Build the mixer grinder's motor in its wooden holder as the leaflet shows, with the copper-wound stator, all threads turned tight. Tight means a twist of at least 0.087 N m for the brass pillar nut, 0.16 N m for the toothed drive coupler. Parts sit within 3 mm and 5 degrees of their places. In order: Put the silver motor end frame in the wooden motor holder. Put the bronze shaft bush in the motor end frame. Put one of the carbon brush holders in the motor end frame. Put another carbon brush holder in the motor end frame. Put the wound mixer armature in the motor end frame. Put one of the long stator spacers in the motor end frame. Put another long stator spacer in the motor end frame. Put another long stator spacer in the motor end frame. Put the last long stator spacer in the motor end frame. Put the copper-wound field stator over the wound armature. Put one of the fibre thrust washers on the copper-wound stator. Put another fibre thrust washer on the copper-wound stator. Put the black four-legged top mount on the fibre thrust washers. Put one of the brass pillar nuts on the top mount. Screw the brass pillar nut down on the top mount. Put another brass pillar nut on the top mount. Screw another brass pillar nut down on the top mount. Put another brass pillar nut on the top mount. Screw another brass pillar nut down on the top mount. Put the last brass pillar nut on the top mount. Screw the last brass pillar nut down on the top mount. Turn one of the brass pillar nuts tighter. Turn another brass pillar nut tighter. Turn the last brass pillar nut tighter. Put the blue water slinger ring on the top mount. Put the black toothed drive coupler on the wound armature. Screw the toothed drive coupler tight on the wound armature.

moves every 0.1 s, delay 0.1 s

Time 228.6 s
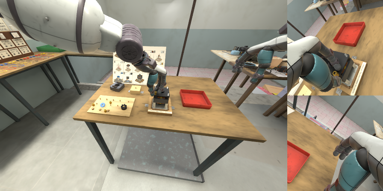C538 R621553355499600499512501599090t522503653i534613655m509613654e666519227 L514572346500600500433500426015t521460654i534425654m509424655e391479298 E504538

L501500500500461501500e513523523
L502500500501454501500e526524529
L503500500501449501500
L503501500500445502500t500497500i500501500m500502500
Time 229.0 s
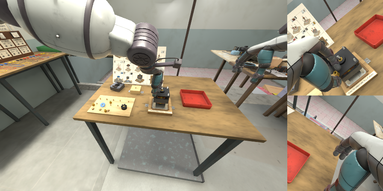C538 R621553355500600499512501599090t522503653i534613655m509613654e666519226 L515572346501600500486500401015t521460654i534425654m509424655e401487307 E504538

L503500500500444502500t500494500i500504500m500505500e557513528
L503500499500449503500m500505500e550526529
L500502500500468503500t500494500i500504500m500505500
L501501499500488502500t500494499i500504500m500500499
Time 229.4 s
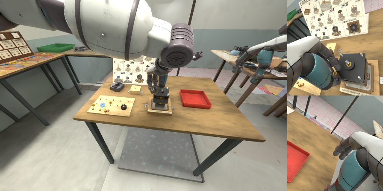C538 R621553354499600499512501599090t522503653i534613655m509613654e666519226 L515572346501600501557500418007t521455654i534428654m509428655e419492316 E504538

Lt500499499i500504500
L500500498499500501500i499505500
Li499505500
L500501500500504501500t500496499i499501499m500502499
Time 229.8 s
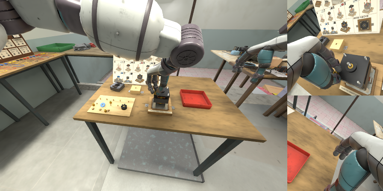C538 R621553355499600499512501599090t522503653i534613655m509613654e666519227 L515572346500600501561500421004t521454653i534431655m509427654e420492317 E504538

L499501499500523501500t501494499i499501499
L498500498500544500500e453508490
L497499499500554499500i500502499m499503499
L496499499500555499500t500494498e438521484
